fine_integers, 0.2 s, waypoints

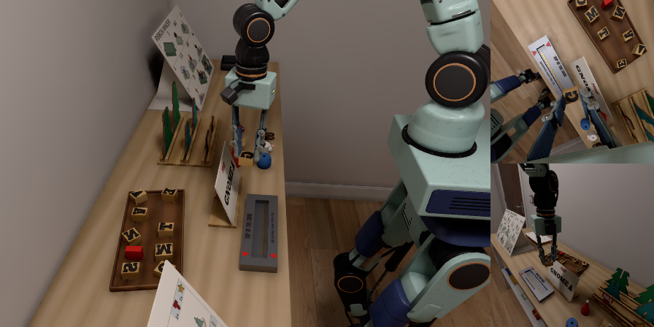R 435 -10 985, 0 -1 -100, 97 -22 0, 33. Base. Camera 406 771 1489, 4 -82 -57, -100 -6 3
43526,-1002,98544,24513,19538,-16,3294,0,0,0

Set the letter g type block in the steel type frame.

40579,-1541,94819,22621,21784,-111,0,-19,-22,1
